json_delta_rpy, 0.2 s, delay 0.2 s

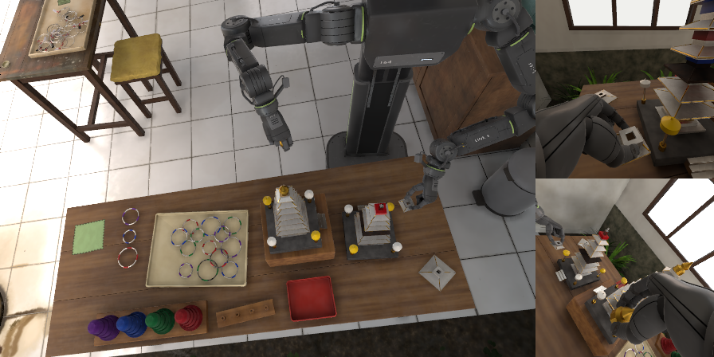R 372 -373 1174, 0 0 -100, 89 45 0, 18, tips 12 24 104, 19 54 105, 6 55 105, -9 36 47, -18 35 43. L 465 26 893, 18 -62 -77, -96 -28 0, 12, tips 13 -23 104, 13 -56 105, 5 -38 52, -8 -36 47, -18 -35 43. Base. Camera 896 -281 2073, -41 -14 -90, -3 99 -14

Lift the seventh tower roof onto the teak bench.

{"right": {"grip": 0.04}, "left": {"position": {"x": -0.2, "y": 0.0, "z": -12.3}, "rotation": {"roll": 0.0, "pitch": 0.1, "yaw": 0.3}, "grip": 0.00, "thumb": {"thumb_x": -0.7, "thumb_y": 5.9, "thumb_z": 2.8}, "index": {"index_x": -0.8, "index_y": -6.2, "index_z": 3.3}}}
